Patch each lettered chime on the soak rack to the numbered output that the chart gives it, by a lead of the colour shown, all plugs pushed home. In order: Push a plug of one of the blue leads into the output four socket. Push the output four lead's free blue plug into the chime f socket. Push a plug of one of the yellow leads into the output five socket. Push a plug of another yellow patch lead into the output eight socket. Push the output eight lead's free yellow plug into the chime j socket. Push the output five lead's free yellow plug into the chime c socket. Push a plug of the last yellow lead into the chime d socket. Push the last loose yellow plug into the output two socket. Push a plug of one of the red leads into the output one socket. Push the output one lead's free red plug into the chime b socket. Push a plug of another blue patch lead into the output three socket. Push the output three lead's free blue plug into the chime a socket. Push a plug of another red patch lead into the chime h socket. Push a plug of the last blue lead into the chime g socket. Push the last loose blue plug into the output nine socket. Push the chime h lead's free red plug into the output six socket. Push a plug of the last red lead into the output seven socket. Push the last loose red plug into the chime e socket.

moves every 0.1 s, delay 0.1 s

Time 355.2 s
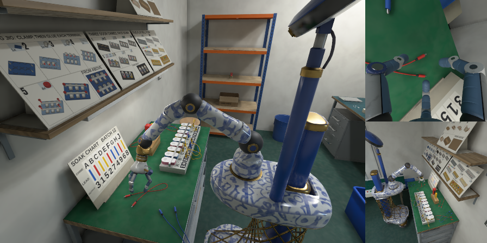C526 R438687437479587455404473493059t500454647i529517636m472516635e509577454

R499511505498504499500t500512488i491495499m508495499
R500506503t500512490i490494499m505497499
Rt500509495i495497500m505497500
Rt500507498i496497500m505498500
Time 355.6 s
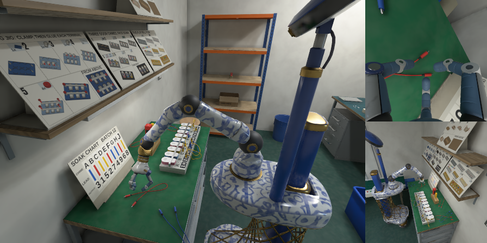C526 R438691439478586453403474499033t500470634i518511633m480511633e508579456

Rt500505500i498499500
Rt500505500m502499500
Rt500506500
Rt500506500
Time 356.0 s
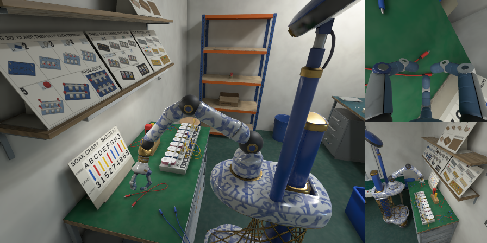C526 R438691439478586453403474499024t500477633i516509633m484509633e508579455

R500501499t500502499i497498499m502498499
R499510493t500502500i500499500m500499500
R497519488i501500500
R497525485i501501500m499501500
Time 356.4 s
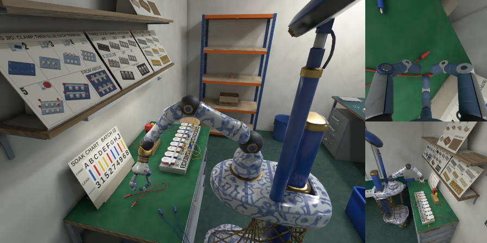C526 R438694438478586453403474499019t500481633i515508632m485508632e506582455

R497526486t500501500
R498522490500501500500
R499518496
R500513499e496509499
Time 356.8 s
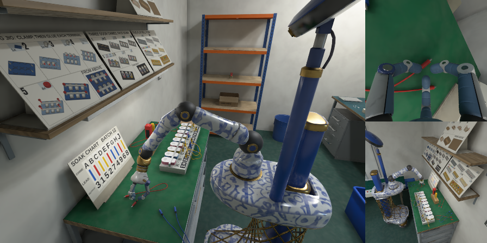C526 R437704433478586453403475499020t500482633i515509632m484509633e503589454

R500511500e497508499
R500509500e498506500
R501509500e498506501
R501506500
